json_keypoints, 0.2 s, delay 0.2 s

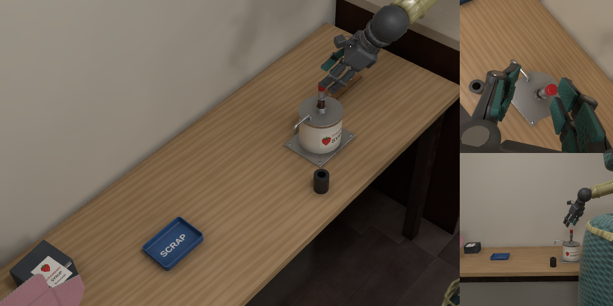R 678 -121 293, 58 11 -81, 26 -97 5, 54. Base. Camera 272 1220 1502, 33 -60 -73, -91 -41 -7
{"arm": {"points": [609.1, -134.1, 390.4, 669.0, -85.2, 291.5, 687.8, -156.2, 295.1]}, "base": [0.0, 0.0, 0.000]}

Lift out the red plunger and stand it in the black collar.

{"arm": {"points": [607.8, -163.2, 368.7, 680.6, -117.6, 277.2, 689.3, -190.6, 277.3]}}
